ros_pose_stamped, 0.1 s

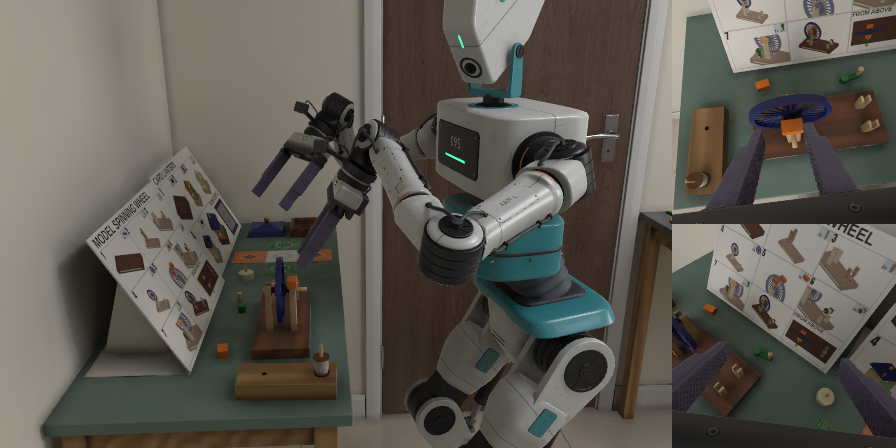R 514 -174 994, 66 24 -71, 35 -94 0, 128. L 482 84 944, 53 -10 -84, -19 -98 0, 45. Base. Camera 646 1153 1354, -20 -93 -31, -98 21 -2
right_pose: {position: {x: 0.5144, y: -0.1743, z: 0.9937}, orientation: {x: -0.909, y: -0.162, z: -0.377, w: 0.066}}
right_gripper: {position: 0.1280}
left_pose: {position: {x: 0.4823, y: 0.0836, z: 0.9442}, orientation: {x: 0.955, y: -0.089, z: 0.281, w: 0.028}}
left_gripper: {position: 0.0450}
base: {forward: 0.0000, left: 0.0000, turn_left: 0.000}

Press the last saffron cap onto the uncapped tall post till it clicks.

right_pose: {position: {x: 0.5144, y: -0.1744, z: 0.9936}, orientation: {x: -0.909, y: -0.162, z: -0.377, w: 0.066}}
left_pose: {position: {x: 0.4782, y: 0.0937, z: 0.9594}, orientation: {x: 0.956, y: -0.088, z: 0.280, w: 0.027}}
